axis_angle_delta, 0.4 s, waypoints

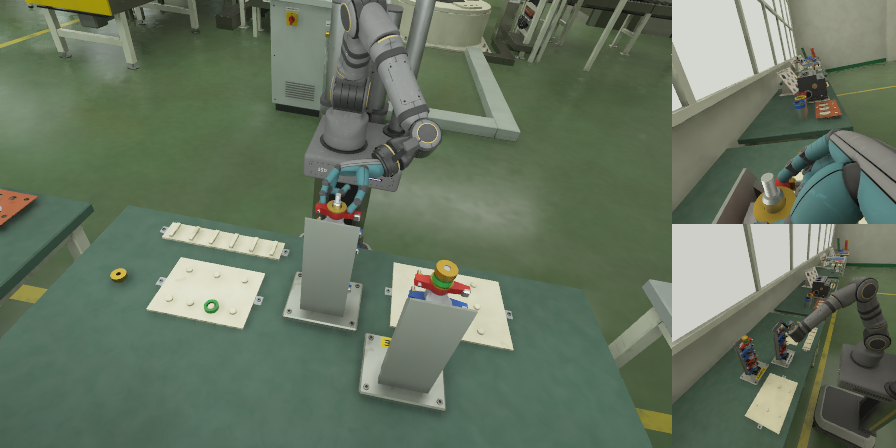R 545 46 297, 83 -19 -53, -20 -98 3, 27, tips 13 12 104, 13 67 106, 5 36 61. Base. Camera 1080 92 721, -75 -6 -66, -17 98 10

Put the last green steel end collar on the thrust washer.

position: -4.1 -0.9 -0.3; rotation: 0.13 0.90 0.41 1.2; gripper: 2.7; thumb: 0.0 0.0 0.0; index: 0.0 -0.1 0.0; middle: 0.0 0.0 0.0
base: 0.0 0.0 0.0
